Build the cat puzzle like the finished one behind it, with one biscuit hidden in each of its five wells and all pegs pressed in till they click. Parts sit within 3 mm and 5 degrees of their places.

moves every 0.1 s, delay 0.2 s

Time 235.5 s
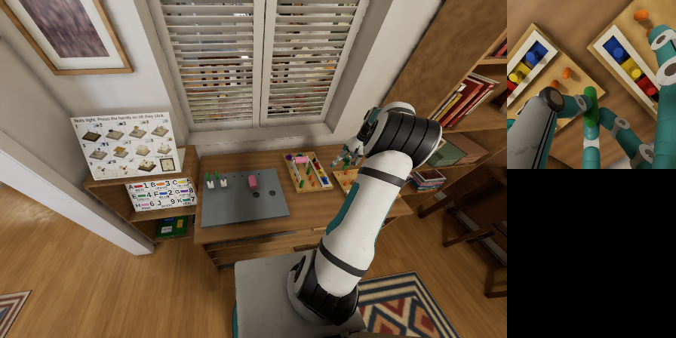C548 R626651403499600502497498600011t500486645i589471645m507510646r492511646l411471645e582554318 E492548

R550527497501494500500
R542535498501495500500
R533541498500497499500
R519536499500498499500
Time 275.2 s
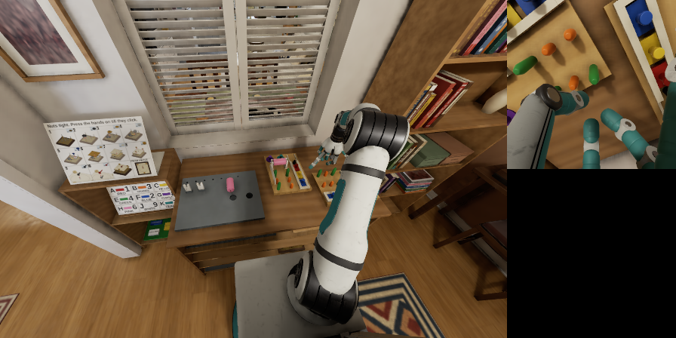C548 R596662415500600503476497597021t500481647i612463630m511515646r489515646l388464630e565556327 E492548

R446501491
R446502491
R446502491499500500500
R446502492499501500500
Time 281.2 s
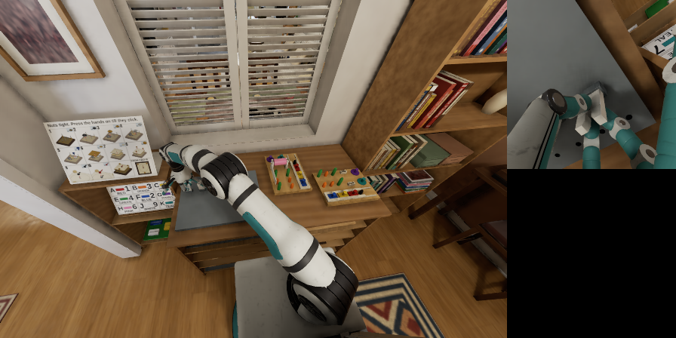C548 R412685386500600500484500599010t500487647i611464631m508511647r492511647l387464629e483586323 E492548

Rt500523483i497501502m488483485r513482485l506501505
Rt500529477i495502505m484478480r516478480
Ri494501504l506502505
Rt500527479i495501503l506502505
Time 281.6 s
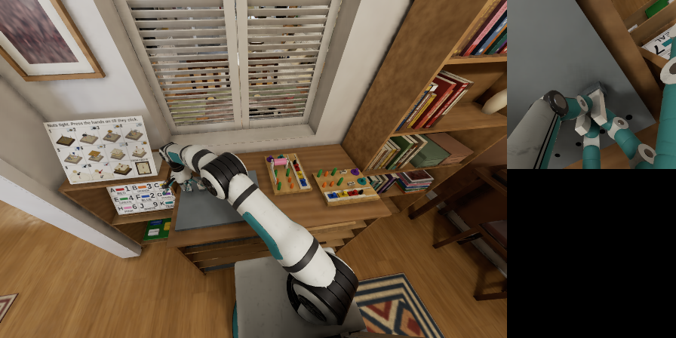C548 R412685386500600500484500599007t500489646i609465633m506509646r494509646l389464631e483586323 E492548

Ri495502504r515478481l506502505
Ri494502504l506502504
R501499499i494502504l506502504
R501492499i497501502l505502503
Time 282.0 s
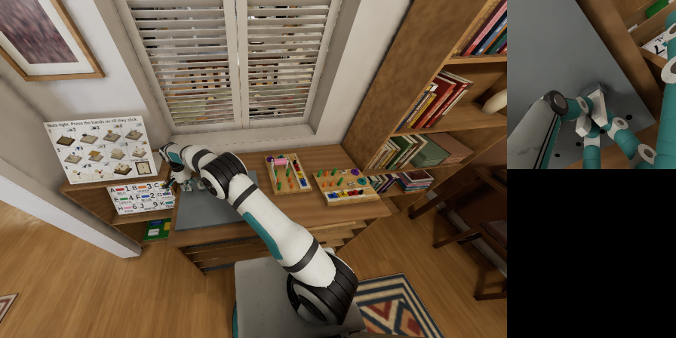C548 R412685386500600500484500599006t500489645i602467638m506509646r494509646l397466637e483586323 E492548

R501483499i497501502l505502503
R503472499
R507464499i499500501l504502502
R519459500
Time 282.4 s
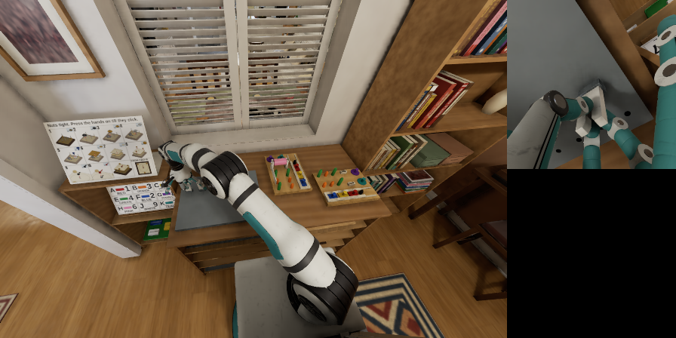C548 R412681386500600500484500599006t500489645i597469642m506509646r494509646l403469642e484584323 E492548

R531460501i501500499l504501502
R542466502i503499498l504501502
R549474502
R553481501
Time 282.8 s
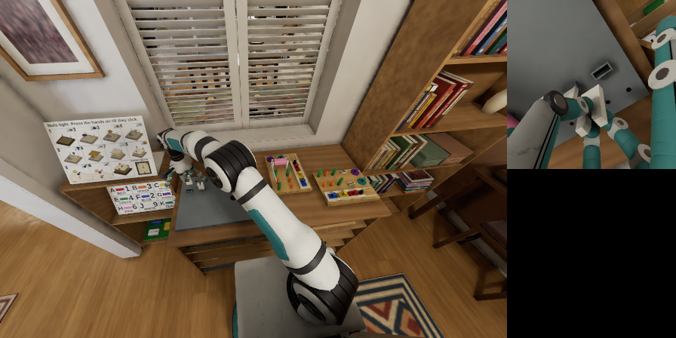C548 R419665387500600500484500599006t500489645i596469643m506509646r494509646l408470644e490572320 E492548

R554485501
R555489502
R556492502
R556495502
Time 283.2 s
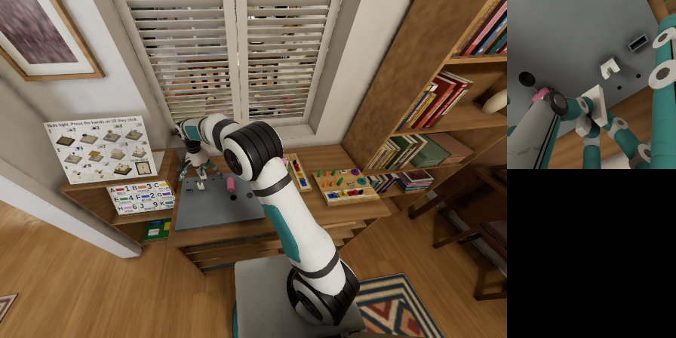C548 R438656388500600500484500599006t500489645i598468642m506509646r494509646l411471645e504557316 E492548

R556496502
R556498502
R557499502
R556499502
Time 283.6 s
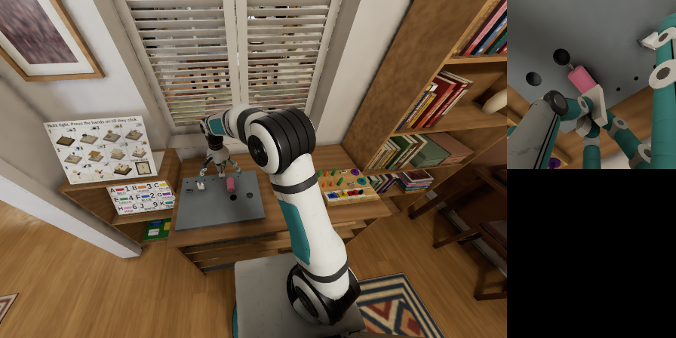C548 R464653390500600500484500599006t500489645i598468641m506509646r494509646l411471645e516548313 E492548

R556499502
R556500502
R557501502
R557500502
